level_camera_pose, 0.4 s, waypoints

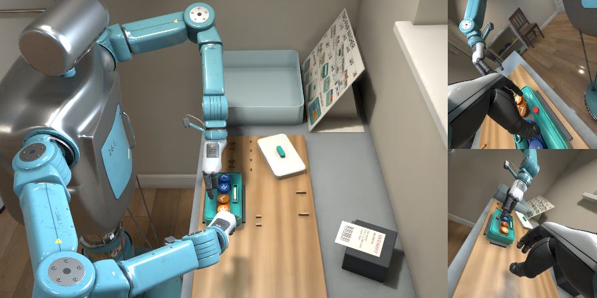R -50 937 681, 1 97 25, 46 -22 86, 33, tips 15 23 125, 24 71 125, 6 71 125. L -82 956 884, 0 100 0, 3 0 100, 49, tips 15 -2 124, 15 -89 125, 6 -43 75. Base. Camera 1067, -3 68 73, 100 5 0
R488734420501597525546478586033t500500500i500500500m500500500 L480739471500600500503500600049t500500500i500500500m500500500 B500500500

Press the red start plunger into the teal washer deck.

R488734420501597525546477586034 L480741471500600500503500600024t501482483i501519483
